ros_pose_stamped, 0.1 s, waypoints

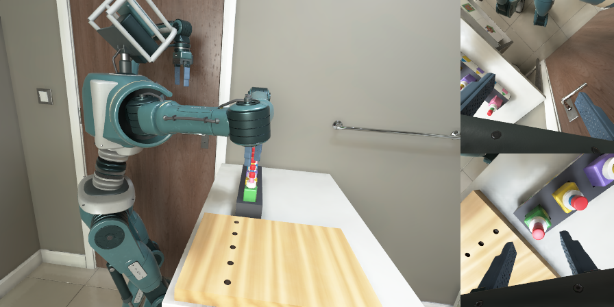R 387 -257 205, 0 0 -100, 86 51 0, 60. L 266 147 427, 0 0 -100, 0 100 0, 110. Base. Camera -86 -946 479, 47 83 -29, 88 -47 7
right_pose: {position: {x: 0.3874, y: -0.2570, z: 0.2047}, orientation: {x: 0.496, y: 0.868, z: 0.003, w: 0.000}}
right_gripper: {position: 0.0604}
left_pose: {position: {x: 0.2656, y: 0.1466, z: 0.4274}, orientation: {x: 0.000, y: -1.000, z: 0.002, w: 0.000}}
left_gripper: {position: 0.1100}
base: {forward: 0.0000, left: 0.0000, turn_left: 0.000}

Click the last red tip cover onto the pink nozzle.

right_pose: {position: {x: 0.3725, y: -0.2461, z: 0.2421}, orientation: {x: 0.495, y: 0.869, z: 0.001, w: 0.001}}
right_gripper: {position: 0.0716}
left_pose: {position: {x: 0.2656, y: 0.1472, z: 0.4272}, orientation: {x: 0.000, y: -1.000, z: 0.000, w: 0.000}}
base: {forward: -0.0001, left: 0.0001, turn_left: 0.000}
